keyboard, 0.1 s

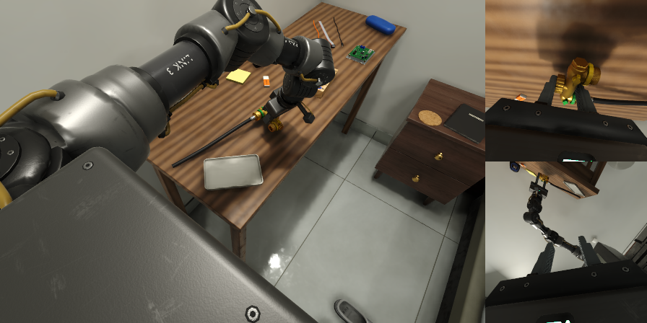R 434 422 122, -83 11 54, -37 61 -70, 47. L 98 603 620, -25 91 34, -80 0 -60, 36. Camera 644, 0 81 59, 100 0 0

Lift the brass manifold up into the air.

L> r24 w1 x36
